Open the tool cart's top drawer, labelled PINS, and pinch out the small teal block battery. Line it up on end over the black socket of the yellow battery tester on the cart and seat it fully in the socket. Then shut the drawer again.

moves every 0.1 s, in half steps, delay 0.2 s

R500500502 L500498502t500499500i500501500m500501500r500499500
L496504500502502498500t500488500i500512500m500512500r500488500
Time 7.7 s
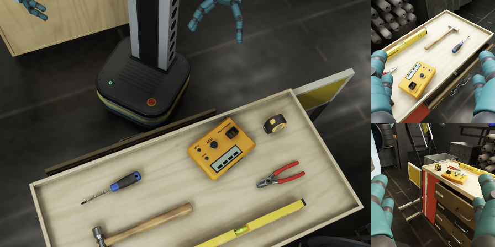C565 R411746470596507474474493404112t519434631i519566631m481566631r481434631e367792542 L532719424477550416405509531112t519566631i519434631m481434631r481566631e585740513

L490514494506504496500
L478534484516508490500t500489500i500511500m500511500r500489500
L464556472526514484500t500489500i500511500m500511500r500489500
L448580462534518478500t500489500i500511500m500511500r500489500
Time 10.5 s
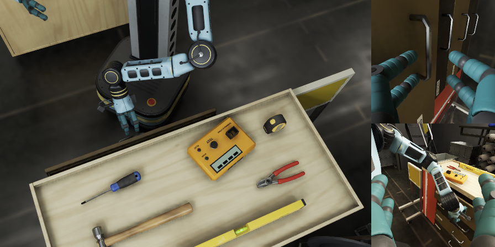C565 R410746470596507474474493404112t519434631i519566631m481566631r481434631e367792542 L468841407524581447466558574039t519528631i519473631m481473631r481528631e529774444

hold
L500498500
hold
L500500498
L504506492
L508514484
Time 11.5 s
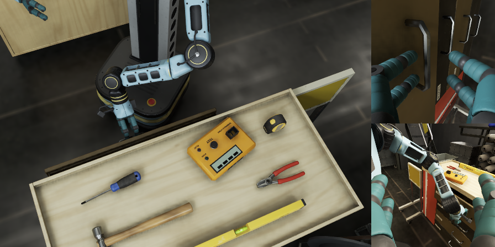C565 R410746470596507474474493404112t519434631i519566631m481566631r481434631e367792542 L469846403524581446467559574039t519528631i519473631m481473631r481528631e527773443

L494528516e484506502
L486516534e482498496
L474506558e474496494
L464502582i500503500e466498494
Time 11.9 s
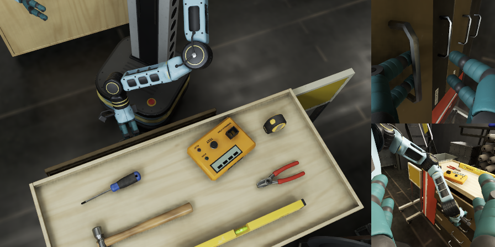C565 R411746470596507474474493404112t519434631i519566631m481566631r481434631e367792542 L469852403524581446467559573040t519528631i519471631m481471631r481528631e525775444

L456500598i500506499m500506499e454496494
L454500606i500507499m500507499e446494496
L454500608i500508499m500508499e436492496
L454500606i500509499m500509499e430492500
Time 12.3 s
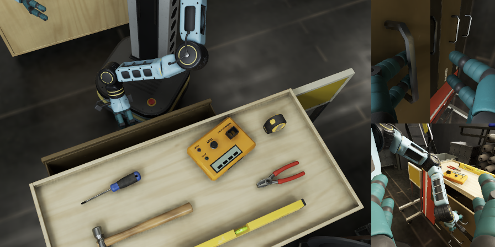C565 R411746470596507474474493404112t519434631i519566631m481566631r481434631e367792542 L463852415524580446467559573044t519528631i519467631m481467631r481528631e520774443

L458500598i500509499m500510499e432494502
L464502586i500510499m500510499e436494506
L474502564m500510499e450494504
L484502542e464494504
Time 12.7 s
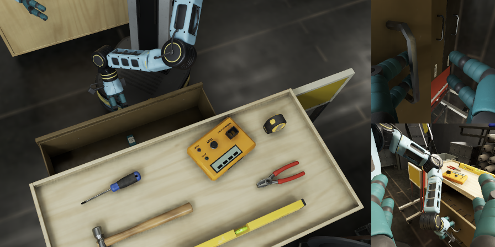C565 R411746470596507474474493404112t519434631i519566631m481566631r481434631e367792542 L456852432524580445467560573041t519528631i519470631m481470631r481528631e510773442

L492500522i500507499
L496500512502500500500
hold
Li500503499m500504499
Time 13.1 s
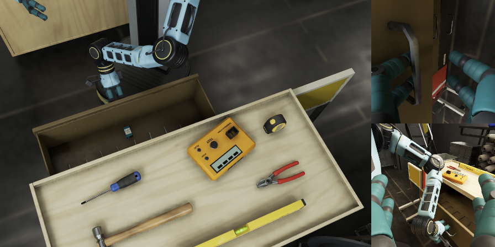C565 R410746470596507474474493404112t519434631i519566631m481566631r481434631e367792542 L453852438524580445467559573036t519528631i519475631m481475631r481528631e503772443

L500500504m500503499
Lt500501500i500502499m500502499r500501500
L500496504t500502500i500499500m500499500r500502500
L500486504
L500468504i500499500m500499500
L500446504500496502500i500499500m500499500
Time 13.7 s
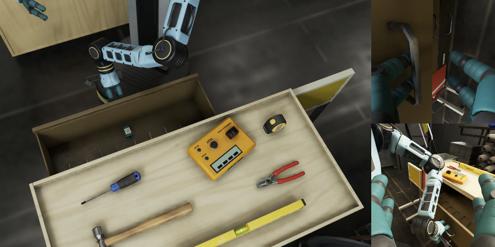C565 R410746470596507474474493404112t519434631i519566631m481566631r481434631e367792542 L453852438524581446467559574039t519529631i519474631m481474631r481529631e503772443

L498422506498484506500i500498500m500498500e498456480
L494404512498470512500e492446478
L492392514500452520500i500498500m500498500e490440478
L492390512504438526500m500498500e500432476
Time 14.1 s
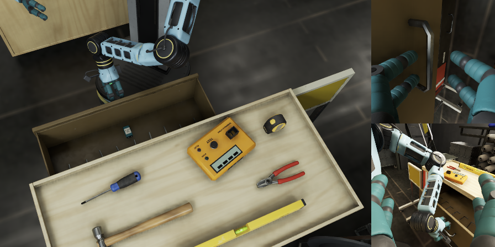C565 R410746470596507474474493404112t519434631i519566631m481566631r481434631e367792542 L453842439524581447462558572041t519529631i519473631m481473631r481529631e504768441

L498396500508428532500e516438478
L504408484510422534500e536450480
L514426464512420536500e560470484
L524442446512422536500
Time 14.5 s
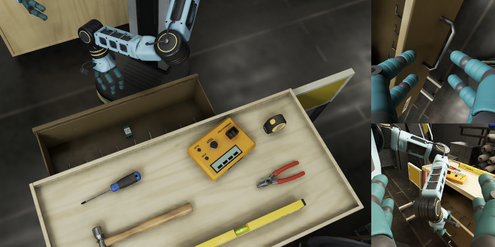C565 R410746470596507474474493404112t519434631i519566631m481566631r481434631e367792542 L451825441527587458431548554042t519529631i519471631m481471631r481529631e504757437

L534462430514422536500
L540476416514424536500
L546494406512424536500
L552506400512424536500
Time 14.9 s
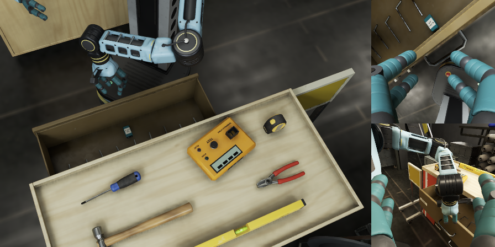C565 R410746470596507474474493404112t519434631i519566631m481566631r481434631e367792542 L455816432523595478406527519042t519529631i519471631m481471631r481529631e516753435

L550524404510428534500
L548542414508436530500t500499500i500501500m500501500r500499500
L536564434504452522500
L524584460502470512500
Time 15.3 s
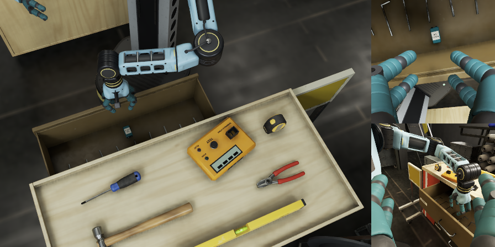C565 R411746470596507474474493404112t519434631i519566631m481566631r481434631e367792542 L463818416509599493403507477042t519529631i519471631m481471631r481529631e531754436

L510600482500486506500t500499500i500501500m500501500r500499500
L504610496i500501500m500501500r500499500
L500610502t500499500
L500608504i500501500m500502500r500499500
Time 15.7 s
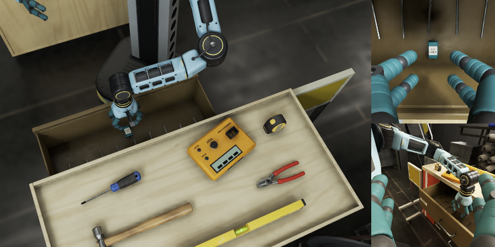C565 R411746470596507474474493404112t519434631i519566631m481566631r481434631e367792542 L467832408502600496409501459040t519528631i519472631m481471631r481529631e535759438

L500592504m500501500
L500570506
L498542506
L500520504
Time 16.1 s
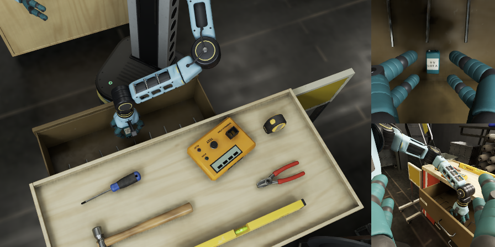C565 R411746470596507474474493404112t519434631i519566631m481566631r481434631e367792542 L467849408502600496409500459039t519528631i519473631m481473631r481528631e531766440

hold
hold
hold
hold
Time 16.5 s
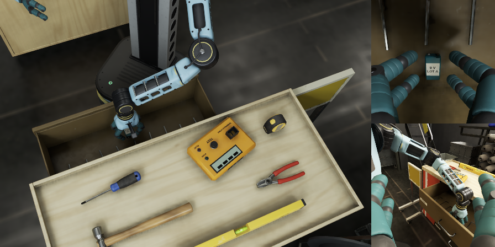C565 R411746470596507474474493404112t519434631i519566631m481566631r481434631e367792542 L467853408502600495408500460039t519528631i519473631m481473631r481528631e529768441

hold
L500498502
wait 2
L500504504
L500512504
L502522504
L502528502t500495500i500504500m500505500r500496500
L502530502
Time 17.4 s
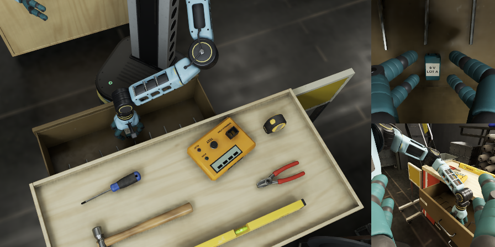C565 R411746470596507474474493404112t519434631i519566631m481566631r481434631e367792542 L466854409502600495408500460039t519528631i519473631m481473631r481528631e529768441

L500526502t500495500i500504500r500496500
L500518502t500495500i500504500m500504500r500496500
L500510502t500496500i500504500m500504500r500496500
L502504502t500497500i500504500m500504500r500496500
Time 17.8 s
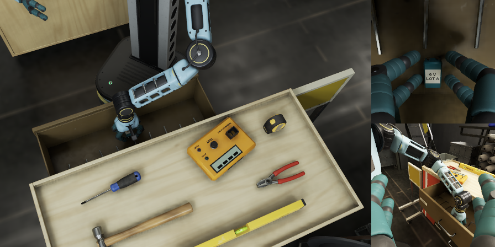C565 R411746470596507474474493404112t519434631i519566631m481566631r481434631e367792542 L466859409502600495408500460030t519522631i519477631m481477631r481524631e527770441

L502502502t500499500i500501500m500501500r500500501
Lt500494498i500508498m500508498r500492498
Lt500489496i500516494m500517494r500484494
Lt500486494i500521491m500521491r500478491
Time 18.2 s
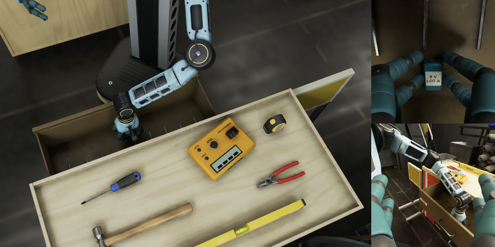C565 R411746470596507474474493404112t519434631i519566631m481566631r481434631e367792542 L466860409502600495408500460022t519519631i519480631m481480631r481521631e527771442

Lt500504502i500496502m500500501r500499501
Lt500509504m500499501r500499501
hold
hold
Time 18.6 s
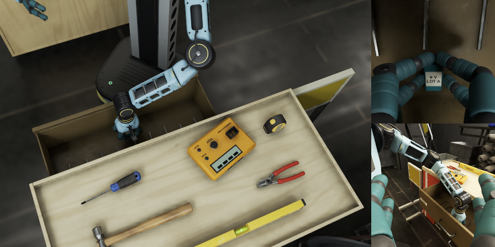C565 R411746470596507474474493404112t519434631i519566631m481566631r481434631e367792542 L467860409502600495408500460004t519512629i519491627m481481631r481520631e527771442

L500494502r500497500
L500482502
L502460500i500499500r500496499
L502436500
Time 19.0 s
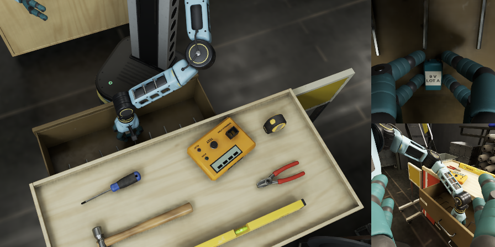C565 R410746470596507474474493404112t519434631i519566631m481566631r481434631e367792542 L466860409502600495408500460019t519518631i519482631m481480632r481520632e527771442

L500408502m500502499
L500386500498500498500m500503499
L502374498492500496500r500497499
L506368496486500492500m500504499
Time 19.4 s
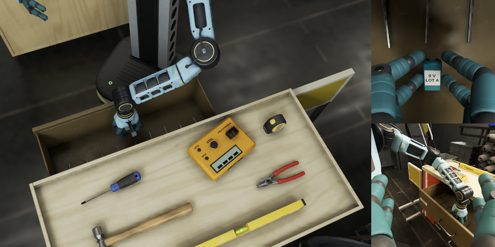C565 R411746470596507474474493404112t519434631i519566631m481566631r481434631e367792542 L466849409502600495408500460020t519518631i519482631m481479632r481519632e530767441

L508368492480500490500
L514372484474498488500m500505499
L524382464472498486500
L534396446470500486500r500496499
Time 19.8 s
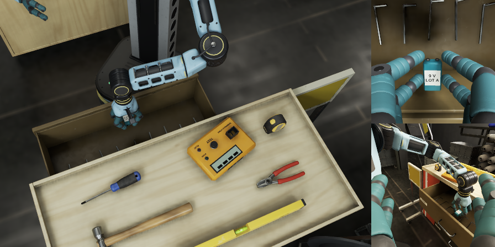C565 R411746470596507474474493404112t519434631i519566631m481566631r481434631e367792542 L467827408506599486408500460020t519518631i519481631m481480632r481519631e535759439

L542410426468500484500
L548424418468500484500m500505498
L550444412470500486500r500496498
L548464412472500488500
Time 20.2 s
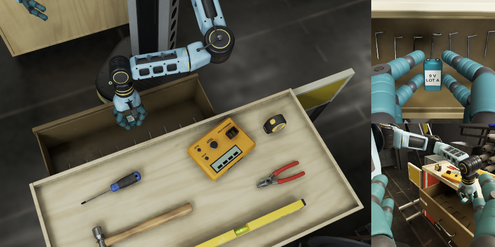C565 R411746470596507474474493404112t519434631i519566631m481566631r481434631e367792542 L473809397514594469408500460020t519518631i519481631m481480632r481519631e538752438

L542486416476500490500m500505498r500495498
L536500422478500490500
L526512442478500490500
L518520464474500490500m500505499
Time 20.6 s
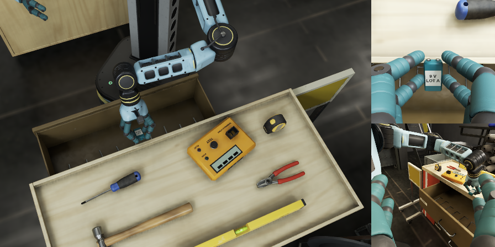C565 R411746470596507474474493404112t519434631i519566631m481566631r481434631e367792542 L481804382520587455409500459020t519518631i519481631m481481631r481520631e540749438

L508522484470500488500
L504520496466500484500m500506499r500494499
L502516500462500482500
L500512502460500482500
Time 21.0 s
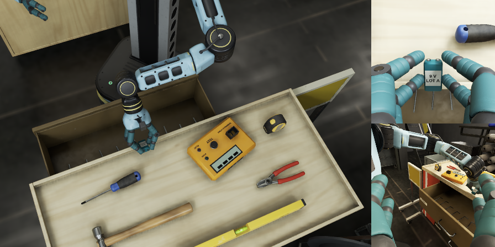C565 R411746470596507474474493404112t519434631i519566631m481566631r481434631e367792542 L484807375526578443409500459020t519518631i519481631m481481631r481520631e539750438

L500510502466502486500
L498506502474502490500
Lr500493498
L500500502
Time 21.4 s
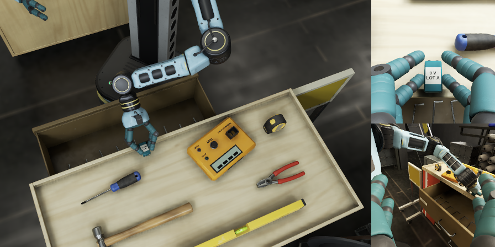C565 R411746470596507474474493404112t519434631i519566631m481566631r481434631e367792542 L484808375532561428409500459020t519518631i519481631m481481631r481519631e537753438

hold
hold
Lm500507498
hold
